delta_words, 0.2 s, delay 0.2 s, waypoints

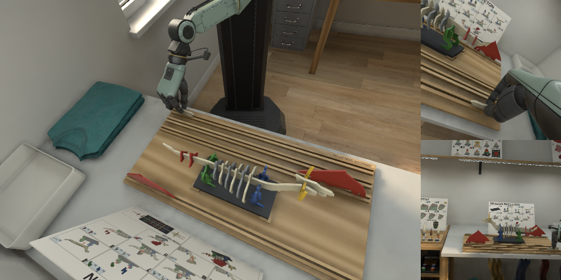R -196 601 536, 3 100 -8, -58 -5 -81, 0, tips 19 45 148, 22 64 151, 8 52 86, -13 48 76. Base. Camera 656, -12 84 53, 99 14 0

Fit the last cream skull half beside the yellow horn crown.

R right 3 up 32 near 3 tipaway 0 open 1t501510497i502490496m500500492r500501494 B501500500
